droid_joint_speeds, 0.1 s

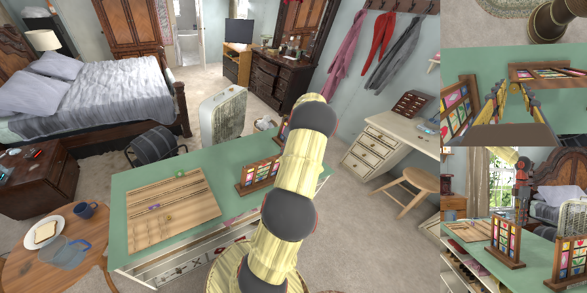R joints 63 25 23 71 0 60 132, 339 -601 254, 0 0 -100, 26 96 0, 34. Torso joints 293. Base. Camera 39 132 950, 56 -45 -69, -63 -78 0

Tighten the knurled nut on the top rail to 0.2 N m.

[0.00, 0.00, 0.00, 0.00, -0.01, 0.02, -2.02, 0.74, 0.000, 0.000, 0.000, 0.00]
